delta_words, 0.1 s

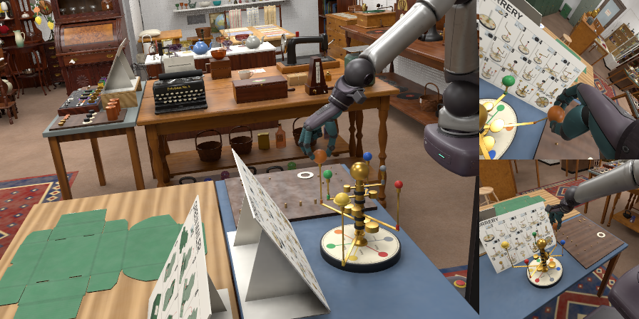R 175 494 1261, 0 100 -1, -100 0 -6, 29, tips 15 25 124, 24 69 125, 5 69 124, -10 43 55, -22 42 50. Base. Camera 736, -3 36 93, 100 9 0

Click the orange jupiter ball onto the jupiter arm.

R right 1 up 1 tipaway 0 close 15t502521494i499489497m500490497r500500500l501499501 B500500500
